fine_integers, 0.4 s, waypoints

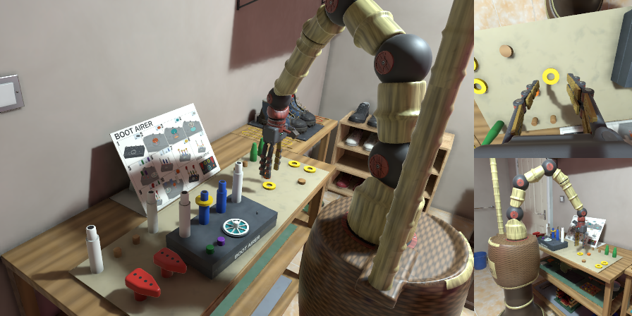R 494 -245 94, -1 2 -100, 3 100 2, 64. Camera -84 816 741, 51 -73 -45, -80 -60 6
49354,-24463,9439,-456,-31299,-247,6415

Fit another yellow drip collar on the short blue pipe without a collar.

49459,-25294,5417,-461,-31313,-80,6416
